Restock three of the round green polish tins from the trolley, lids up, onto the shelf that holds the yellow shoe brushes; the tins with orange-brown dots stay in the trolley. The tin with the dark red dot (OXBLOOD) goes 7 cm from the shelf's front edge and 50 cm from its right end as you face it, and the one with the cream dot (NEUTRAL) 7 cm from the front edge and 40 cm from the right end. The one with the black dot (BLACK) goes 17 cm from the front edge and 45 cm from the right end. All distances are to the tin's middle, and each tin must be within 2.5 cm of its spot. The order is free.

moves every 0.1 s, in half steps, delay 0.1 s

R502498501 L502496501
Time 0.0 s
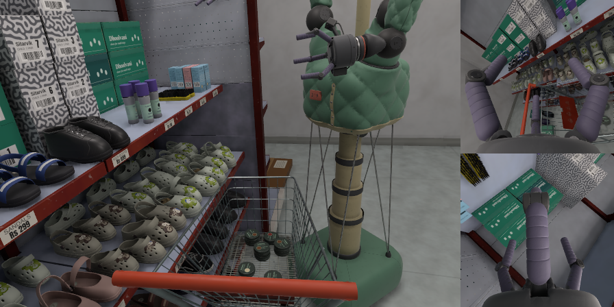C523 R466473599426550454529462412102e592417649 L539527464400507502504522597102e632443478

R507506488503494499500 L504498502501500498500
R518520468507486499500 L509500499500498496500
R530538441512476497500 L515504500499496491500
R539554419517468496500 L518506499499496487500
R546564402519462495500 L522508499498494484500
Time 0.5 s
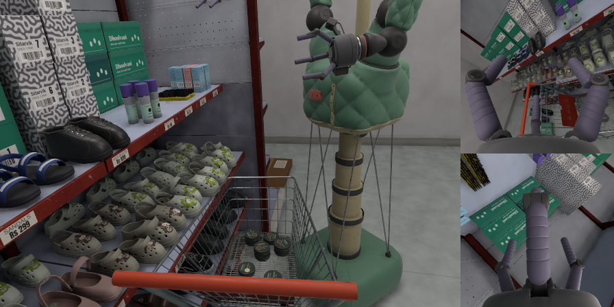C523 R468477593431553451536466413102e590418649 L540528464401510501503522597102e633442479

R550572398522458494500 L523510497499494482500
R555574397524456495500 L527512498499494478500
R555576402524454495500 L528512497499494478500
R555576406523454497500 L529512497499492476500
R556576411523454497500 L531514498499492476500
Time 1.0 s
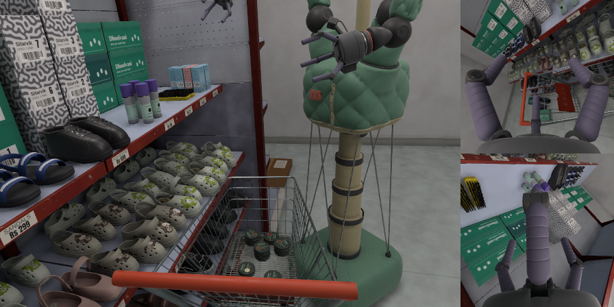C523 R478492572449564442559478422102e581418647 L545531463403523497502523597102e637438483

R556576415522454499500 L531512498499492476500
R554578419522454499500 L531512498499492476500
R555578423522456499500 L529512497499492476500
R554578425522456499500 L529514497499492476500
R552578429522454501500 L529514497499492476500
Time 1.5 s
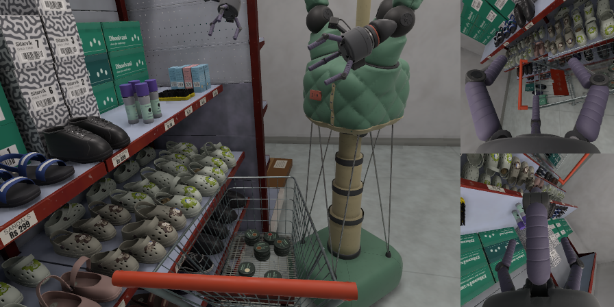C523 R489509555468574441581488442102e569420640 L551534462408539491500523597102e640433489

R551580433522454501500 L532512496497492477500
R547580435521454502500 L531512498498492475500
R544580438521454502500 L531512498498492475500
R543580440520454504500 L531512498499492476500
R540582441520454504500 L531514498499494476500
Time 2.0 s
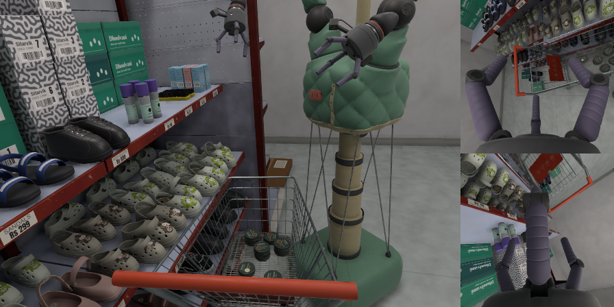C523 R498525541486583446595496469102e556424629 L557537461417554486499524597102e643429494

R537582444519454506500 L531512498499494476500
R533584444519454506500 L531512498499492476500
R530586445519454506500 L532512496499492478500
R525588446518454508500 L531512498499492478500
R521588446518454510500 L531512498499492476500
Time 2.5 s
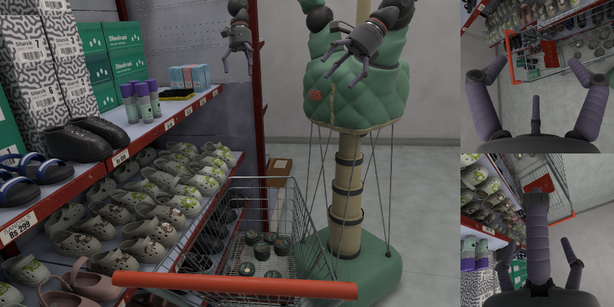C523 R505543529499590456600501501102e545431613 L563540460428567481498525597102e646426498

R517590446516452509500 L531512498499492476500
R513592445515454511500 L533512499499492476500
R508594445515454511500 L533512499499492476500
R504598445514454513500 L530512500499492476500
R498600443513454514500 L531510498498492475500
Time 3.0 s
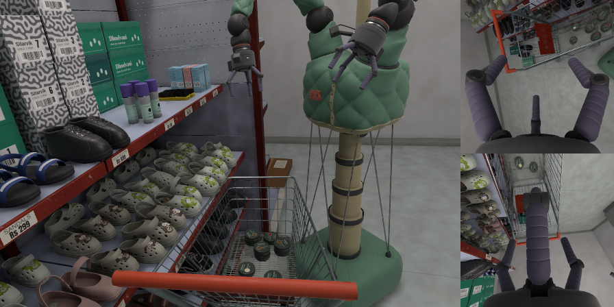C523 R507562517506594468594506534102e536443595 L569544459441577478497526597102e647425501

R494604443511454515500 L530510500498494475500
R490608441511454515500 L531510498499492476500
R486614442510454517500 L533512499499492476500
R480618441511454520500 L531512498499492476500
R473622441510456522500 L531510498499492478500
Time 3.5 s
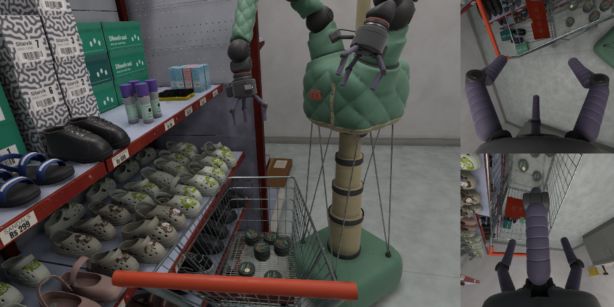C523 R505584505505597478577510563102e530461577 L575547458456586474496527596102e648426505

R468624443510456522500 L530510500499492478500
R463626443508458523500 L530508500499494478500
R460628446507460525486 L526508500498494480500e494514504
R456624451506464527500 L523506501499494482500e493512501
R455620457506468527500 L522506501498494484500e492512499
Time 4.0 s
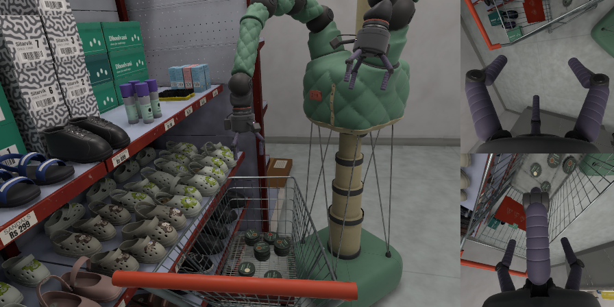C523 R498610493497599486552514584102e529487561 L581549458471591472496528596102e648428507

R458602467504474526500 L519504502499496487500e493508497
R465582476502480520500 L514502502500496489500
R474552485500488515500 L510500502
R483526493 L506498502500498496500
L503498503
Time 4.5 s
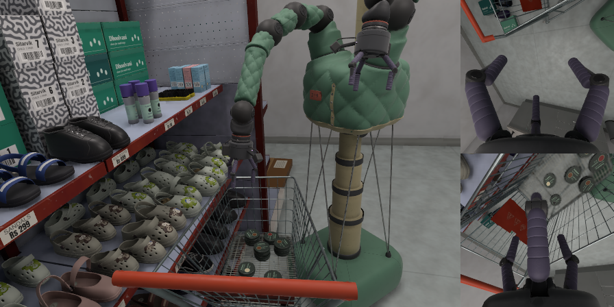C523 R491629486485598488536517592088e533512553 L584550457479593471495529596102e647429507

hold
hold
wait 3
R500494504 L502494505
R502492505
L501494507
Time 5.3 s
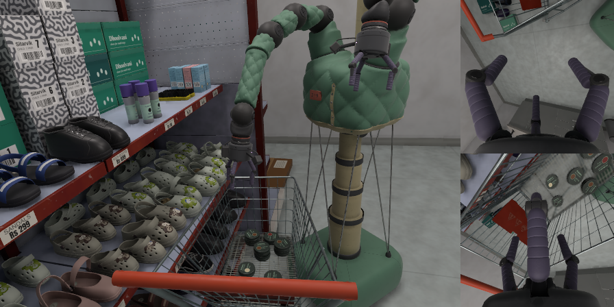C523 R491630486484598487536518592088e533514553 L584551457480593471495529596102e647429507

hold
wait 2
L501496503
R501500503 L501498503
R500506504e499514497 L501506503e497510497
R500516504e498524499 L501516503e497520497
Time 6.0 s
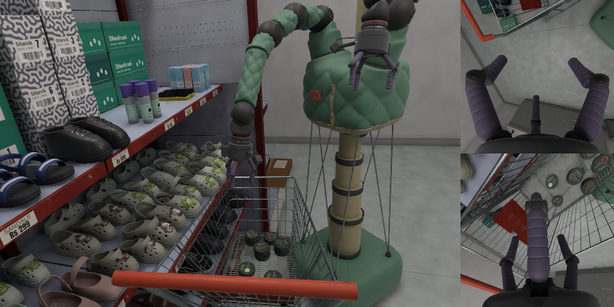C523 R491630486484598487536518592088e533513553 L584550458480593471495529596102e647429508

R500526504e498534499 L503526503e497532497
R501536503e501544498 L503536503e497542497
R501544503e501554498 L503546503e496548494
R501554503e503564499 L501554503e494556493
R503564503e503572497 L500564504e491562492
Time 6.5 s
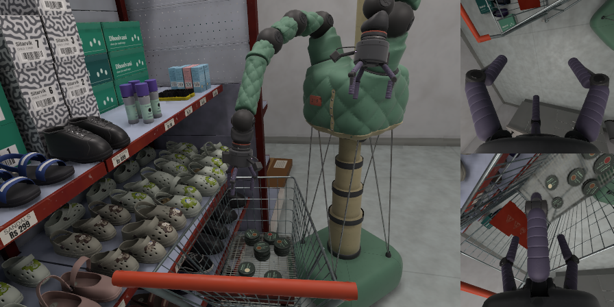C523 R490637486484598487536518592088e533519553 L584558458480593471495529596102e647435508

R501558503e503566499 L500556504e492558492
R501554503e503564499 L500554504e493556495
R501544503e501554498 L501544503e497550497
R503544503e501554498 L501546503e497550497
R501542503e501552498 L501544503e497550497
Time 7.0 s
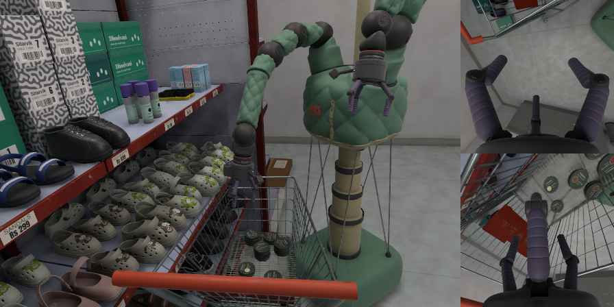C523 R491649486484598487536518592088e533531553 L584569458480593471495529596102e647447507

R501544503e501554498 L501546503e497550497
R501544503e501554498 L501544503e497550497
R501546503e501556498 L501544503e497550497
R501546503e503556499 L501546503e497550497
R501544503e501554498 L500544504e497548497
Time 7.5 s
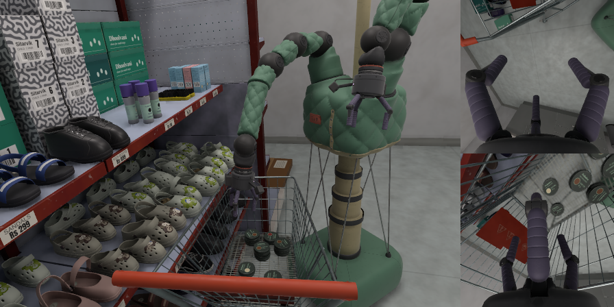C523 R491659486484598487536518592088e533541553 L584579458480593471495529596102e647456507

R501544503e501554498 L501544503e498548495
R501546503e500554500 L501546503e499552497
R501550503e501560498 L501552503e497556497
R501548503e501556498 L500548504e497554497
R501546503e503556499 L501548503e497552497
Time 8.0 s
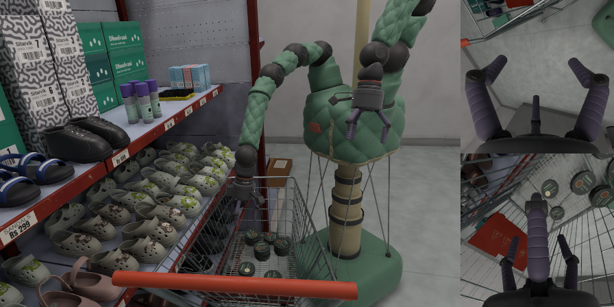C523 R491669486484598487536518592088e533551553 L584590458480593471495529596102e647467507

R501546503e503556499 L501546503e497550497
R501544503e503554499 L503544503e497550497
R501544503e501554498 L501544503e497548497
R501542503e500550500 L501542503e497548497
R501544503e500552500 L501544503e497548497
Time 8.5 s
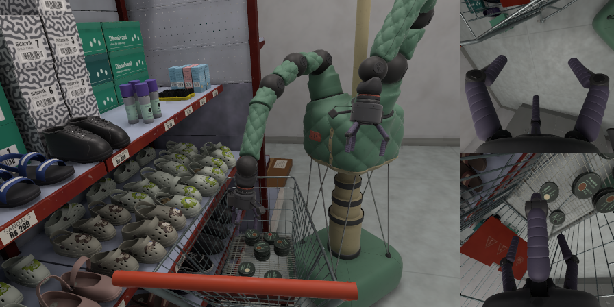C523 R491679486484598487536518592088e533561553 L584599458480593471495529596102e647477507

R501544503e501552498 L501544503e497550497
R501544503e501554498 L501544503e497550497
R501544503e501554498 L501544503e497550497
R501546503e503556499 L501546503e496550494
R501544503e501554498 L500546504e497550497
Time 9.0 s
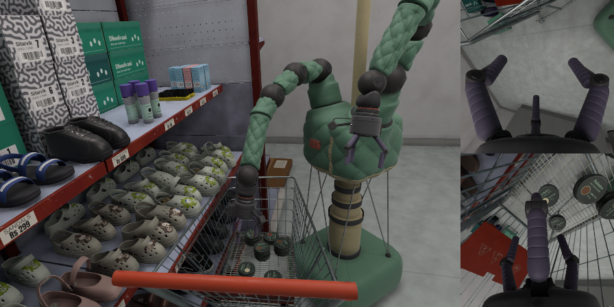C523 R491688486484598487536518592088e533571553 L584609458480593471495529596102e647486507

R501546503e501554498 L501546503e497550497
R501544503e501554498 L501546503e497550497
R501544503e501554498 L501544503e497550497
R501546503e501554498 L501544503e497550497
R502544501e501552498 L501544503e497548497
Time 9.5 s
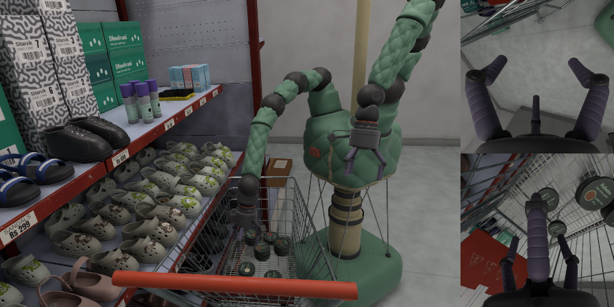C523 R491698487484598487536518592088e533581553 L584619458480593471495529596102e647496507

R502544501e501552498 L501544503e497548497
R501542503e503552499 L501542503e497548497
R501540503e502550501 L501540503e497546497
R501536503e500544500 L501536503e501544498
R501528503e498536499 L501528503e503540499
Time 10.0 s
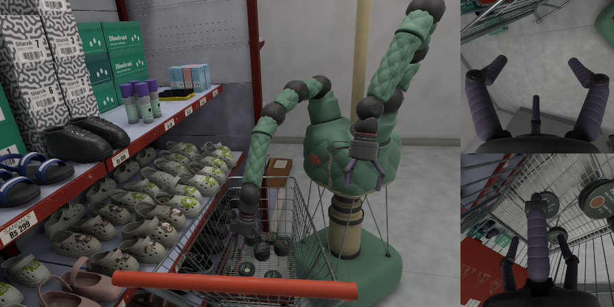C523 R491707487484598487536518592088e533590553 L584628458480593471495529596102e647506507

R500518500 L501520503e502530501
Le499516497
hold
hold
hold
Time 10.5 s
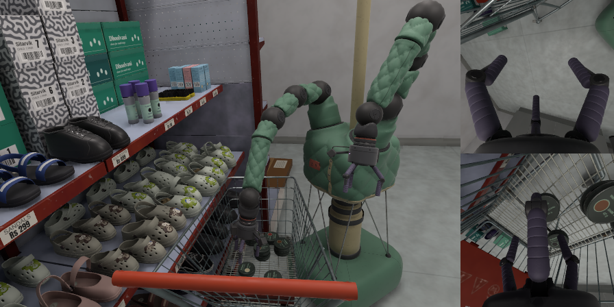C523 R491711486484598487536518592088e533594553 L584632458480593471495529596102e647511508

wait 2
R502514505500490500500
R503534508500482500500
R505560509500474500500
R505574509499472502500
R504576506499478502500
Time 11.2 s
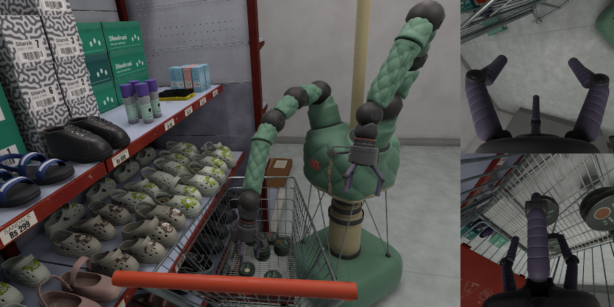C523 R491716487485598486529518594088e533599553 L584632458480593471495529596102e647511507

R504568506
R503546503
R501526503
hold
hold
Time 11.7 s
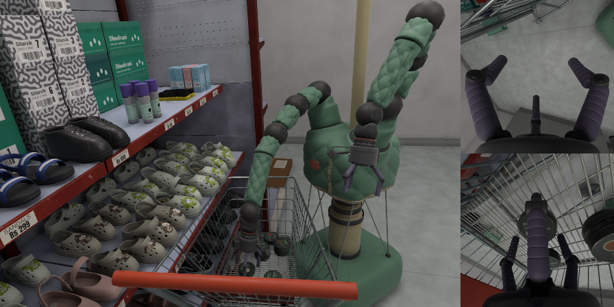C523 R491728488486598485519518597088e535612554 L584632458480593471495529596102e647511507

hold
R502496501500500500475
hold
hold
hold
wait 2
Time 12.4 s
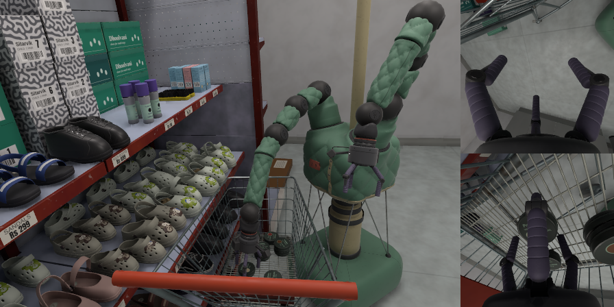C523 R491729487486598485519518597088e535613554 L584632458480593471495529596102e647511507

hold
hold
hold
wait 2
R501498503498500499490
hold
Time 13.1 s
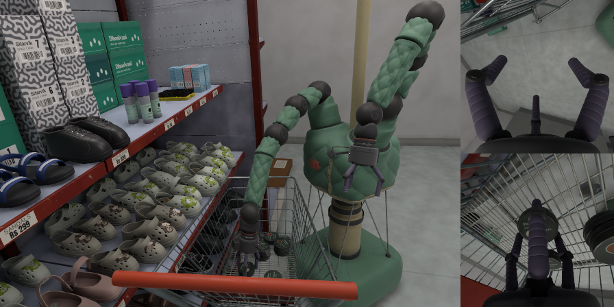C523 R491729487486598485519518597069e535613554 L584632458480593471495529596102e647511507

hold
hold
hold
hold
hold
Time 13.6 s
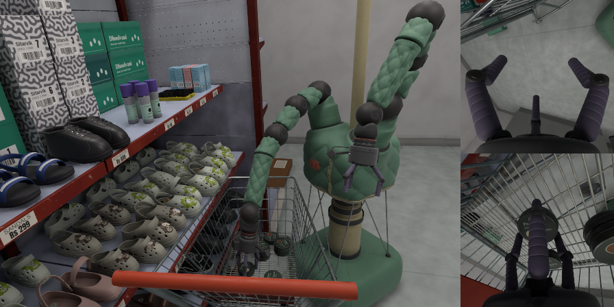C523 R491729487486598484519518596069e535613554 L584632458480593471495529596102e647511507

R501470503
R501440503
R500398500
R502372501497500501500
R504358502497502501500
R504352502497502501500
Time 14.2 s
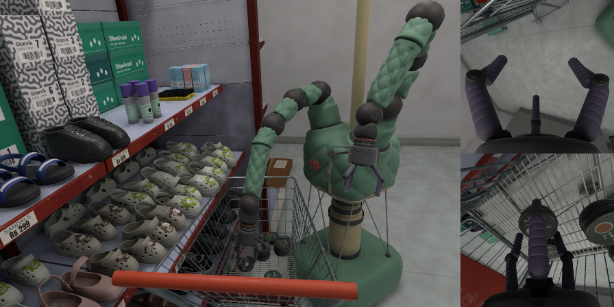C523 R491717487486598483519519596070e532598554 L584632458480593471495529596102e647511507

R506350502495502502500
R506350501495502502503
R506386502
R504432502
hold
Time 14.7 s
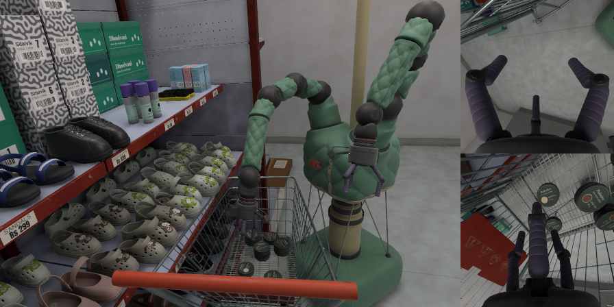C523 R492688487483597480520523595059e531571558 L584632458480593471495529596102e647511507

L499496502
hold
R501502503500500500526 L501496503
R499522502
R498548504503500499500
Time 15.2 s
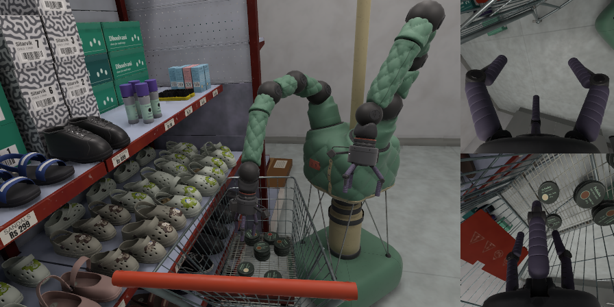C523 R492685487484597481520523595069e531569559 L584632458480593471495529596102e647511507

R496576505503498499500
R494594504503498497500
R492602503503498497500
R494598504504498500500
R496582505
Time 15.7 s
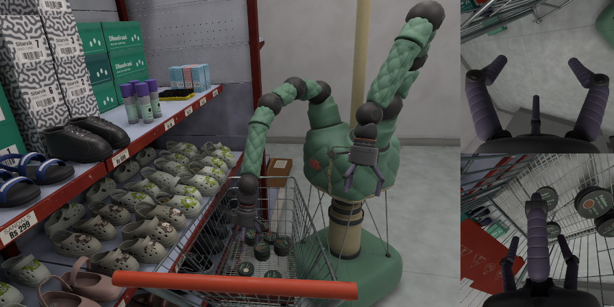C523 R491700487486597483520520596088e530583556 L584632458480593471495529596102e647511507

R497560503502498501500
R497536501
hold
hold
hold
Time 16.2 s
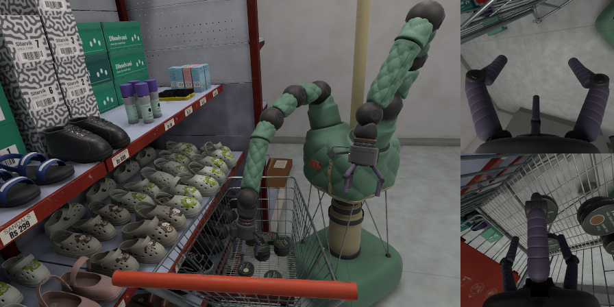C523 R490713488486598484519518597088e531596555 L584632458480593471495529596102e647511507

R501496503
hold
R501506503
R501524503
R501544503
R502558501
R500558500
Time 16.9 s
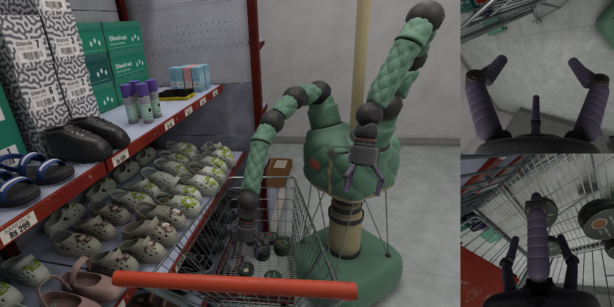C523 R490717488486598484519518597088e532599555 L584632458480593471495529596102e647511507

R500552500
R501536503
hold
hold
hold
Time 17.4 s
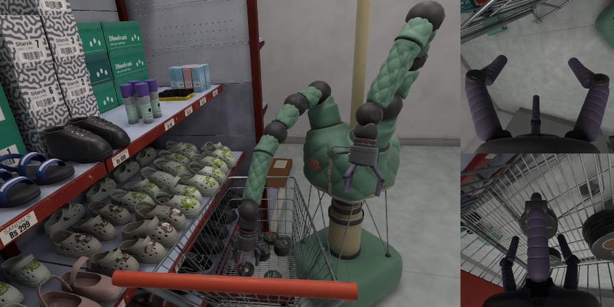C523 R490727488486598484519518597088e535611554 L584632458480593471495529596102e647511507

hold
R502500501
R502504501
R501508503
R499510502
R499512502
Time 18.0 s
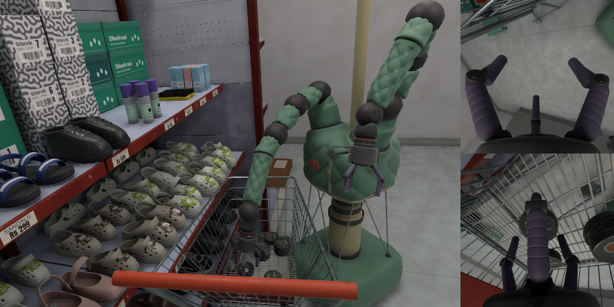C523 R490728488486598484519518597088e535612554 L584632458480593471495529596102e647511507

R501512503
R501512503
R501496503
hold
hold
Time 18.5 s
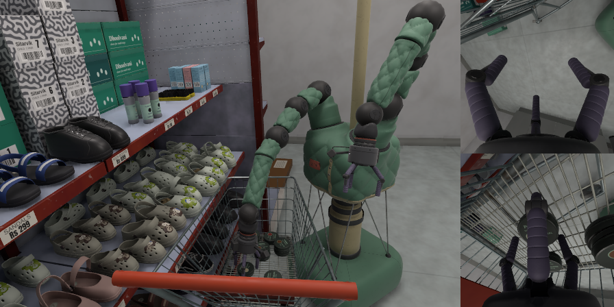C523 R490730488487598484519518597088e536616554 L584632458480593471495529596102e647511507

hold
hold
hold
R502492501
R502490501500500500474
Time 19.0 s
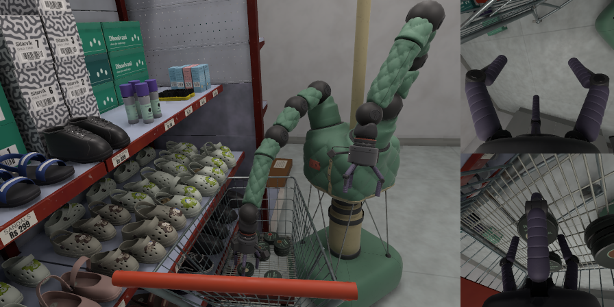C523 R490730488486598484519518597088e536615554 L584632458480593471495529596102e647511507

hold
R499490502
hold
hold
R501496503
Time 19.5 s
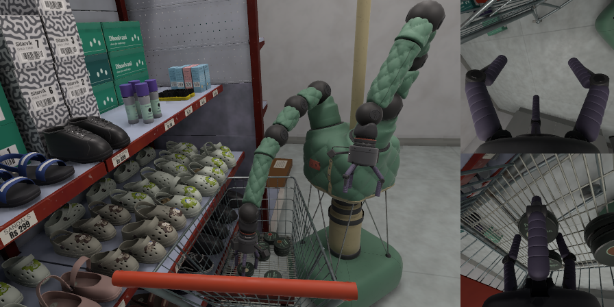C523 R490729487486598484519518597071e536614554 L584632458480593471495529596102e647511507

hold
hold
hold
R501498503500500500490
hold
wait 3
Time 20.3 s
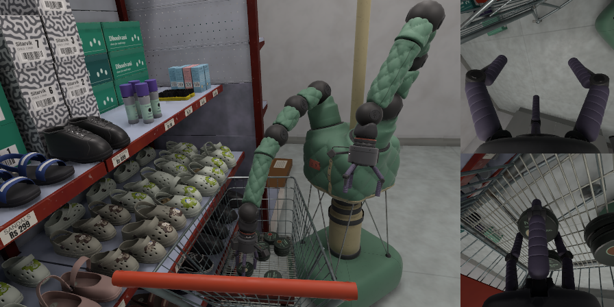C523 R490729488486598484519518596068e535614554 L584632458480593471495529596102e647511507

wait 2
R501470503
R501440503
R500398500497500501500
R502372501497502501500
R506358502497502501500
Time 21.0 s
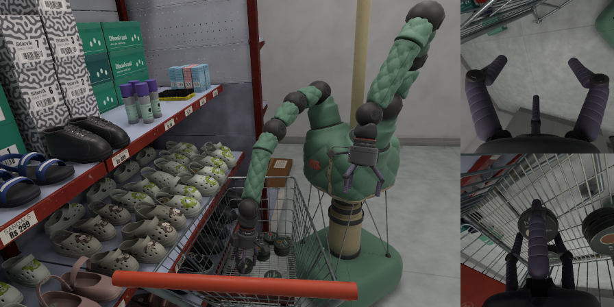C523 R490722487486598484519519596068e533605555 L584632458480593471495529596102e647511507

R506350501496502500500
R508348501495502502500
R508348501495502502500
R508348501495504502500
R506346502495504502500
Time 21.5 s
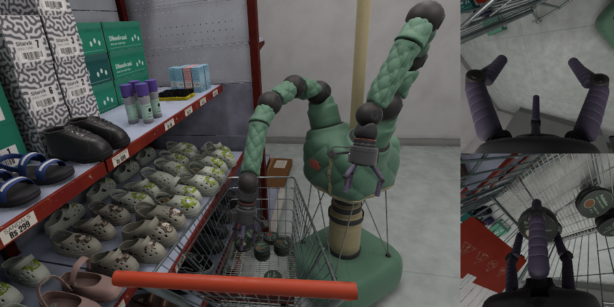C523 R491693487484597481520522595068e531576558 L584632458480593471495529596102e647511507

R505346504494504504500
R502346510494502504500
R501348518494502504500
R498348525494504504500
R494350534496504505500
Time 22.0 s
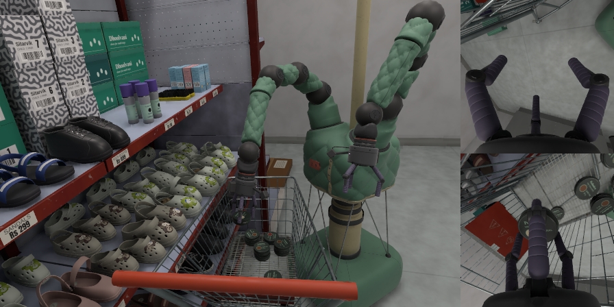C523 R492663488481595477521527594068e534552565 L584632458480593471495529596102e647511507

R491352542496504505500
R487356551496504505500
R483360560496504505500
R480364567498504506500
R477368575498504506500
